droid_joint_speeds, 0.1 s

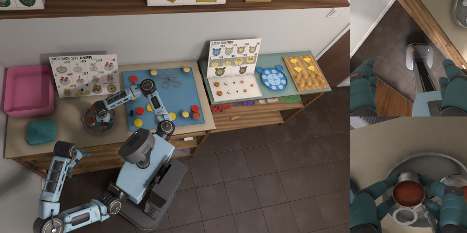R joints 94 40 -105 102 90 -77 28, 465 -147 64, 0 0 -100, 83 55 0, 33, tips 18 -25 131, 19 25 131, -19 26 130, -19 -25 131. L joints 144 53 -104 119 -48 101 -24, 328 179 348, 0 0 -100, 0 -100 0, 112, tips 19 66 131, 19 -66 131, -19 -66 131, -19 66 131. Torso joints 657. Base. Camera -116 271 1607, 13 -43 -89, -83 -54 14

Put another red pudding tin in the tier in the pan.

[0.00, 0.00, 0.00, 0.00, 0.00, 0.00, 0.00, 0.83, 0.003, -0.047, 0.017, -0.010, 0.080, 0.035, -0.010, 0.090, 0.040, -0.010, -0.085, 0.035, 0.00, 0.00, 0.00, 0.00, 0.00, 0.00, 0.00, 0.00, 0.000, 0.000, 0.000, 0.000, 0.000, 0.000, 0.000, 0.000, 0.000, 0.000, 0.000, 0.000, 0.000, 0.000, 0.000, 0.00]
